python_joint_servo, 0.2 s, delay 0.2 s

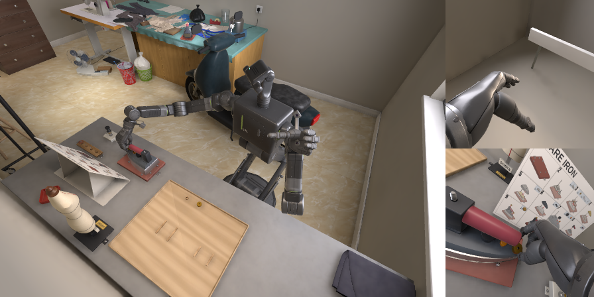R joints 54 54 -18 67 62 -76 -15, 577 -520 103, -2 1 -100, 99 11 -2, 1, tips 1 35 124, 28 57 125, 7 45 70, -10 42 62, -21 41 56. L joints 70 31 0 131 -3 -64 91, 412 309 663, 84 -32 44, 0 -81 -59, 96, tips 15 12 123, 21 -106 124, 4 -106 125, -13 -107 122, -28 -104 102. Torso joints 246. Base. Camera 871 462 1088, -51 -44 -74, -67 74 3
right.servo_j([0.937, 0.940, -0.319, 1.161, 1.081, -1.323, -0.256])
right.gripper.move(0.001)
right.move_thumb(0.001, 0.035, 0.124)
right.move_index(0.028, 0.057, 0.125)
right.move_middle(0.007, 0.045, 0.070)
right.move_ring(-0.010, 0.042, 0.062)
right.move_little(-0.021, 0.041, 0.056)
left.servo_j([1.218, 0.543, -0.006, 2.294, -0.049, -1.118, 1.580])
left.gripper.move(0.096)
left.move_thumb(0.015, 0.012, 0.123)
left.move_index(0.021, -0.106, 0.124)
left.move_middle(0.004, -0.106, 0.125)
left.move_ring(-0.013, -0.107, 0.122)
left.move_little(-0.028, -0.104, 0.102)
torso.move(0.246)
base.move(0.000, 0.000, 0.000)

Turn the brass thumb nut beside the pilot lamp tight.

right.gripper.move(0.000)
right.move_thumb(0.015, 0.044, 0.122)
right.move_index(0.022, 0.047, 0.121)
right.move_middle(0.007, 0.045, 0.069)
right.move_ring(-0.010, 0.042, 0.061)
